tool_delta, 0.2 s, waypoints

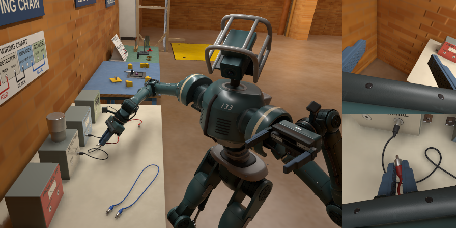R -290 664 1069, -58 76 -31, -47 0 88, 11. L 251 351 536, -84 25 -48, -48 5 88, 110. Base. Camera 755, 2 43 90, 100 -5 0

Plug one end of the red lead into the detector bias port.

R526462524489500513489 L500499500 B500500500
